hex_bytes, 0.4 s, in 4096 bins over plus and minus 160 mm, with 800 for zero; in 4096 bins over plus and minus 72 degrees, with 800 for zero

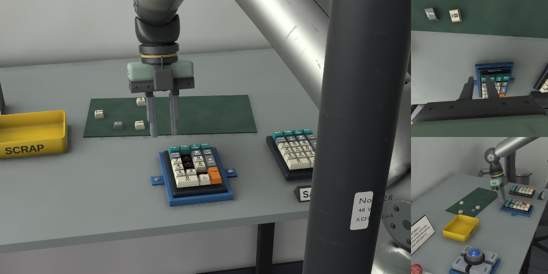R -73 583 1002, 5 96 -29, 98 1 20, 26. Camera 647, 0 51 86, 100 0 0

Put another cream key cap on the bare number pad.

C436CB6F57EF95D7E7C37
